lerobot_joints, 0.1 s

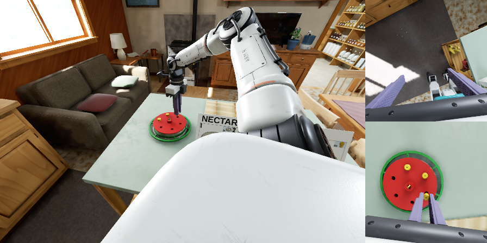R joints -44 120 4 69 -50 62 -19, 424 -607 81, -1 0 -100, 1 -100 0, 16. L joints 145 23 -124 73 -42 99 -141, 464 177 409, 0 0 -100, 0 -100 0, 128. Torso joints 397. Base. Head -62 40. Camera 110 -75 526, 36 -68 -64, -88 -47 0
{"right_j1.pos": -43.8, "right_j2.pos": 120.3, "right_j3.pos": 3.8, "right_j4.pos": 69.2, "right_j5.pos": -49.7, "right_j6.pos": 61.8, "right_j7.pos": -18.7, "right_grip.pos": 13, "left_j1.pos": 144.9, "left_j2.pos": 23.5, "left_j3.pos": -124.0, "left_j4.pos": 73.5, "left_j5.pos": -41.9, "left_j6.pos": 99.5, "left_j7.pos": -141.4, "left_grip.pos": 100, "t1.pos": 397.0, "forward.pos": 0.0, "left.pos": 0.0, "turn_left.pos": 0.0, "pan.pos": -62.0, "tilt.pos": 40.0}

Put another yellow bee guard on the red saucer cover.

{"right_j1.pos": -46.1, "right_j2.pos": 120.2, "right_j3.pos": 4.7, "right_j4.pos": 68.8, "right_j5.pos": -49.4, "right_j6.pos": 60.3, "right_j7.pos": -18.9, "right_grip.pos": 0, "left_j1.pos": 144.9, "left_j2.pos": 23.5, "left_j3.pos": -124.0, "left_j4.pos": 73.5, "left_j5.pos": -41.9, "left_j6.pos": 99.5, "left_j7.pos": -141.4, "left_grip.pos": 100, "t1.pos": 397.0, "forward.pos": 0.0, "left.pos": 0.0, "turn_left.pos": 0.0, "pan.pos": -61.9, "tilt.pos": 39.9}
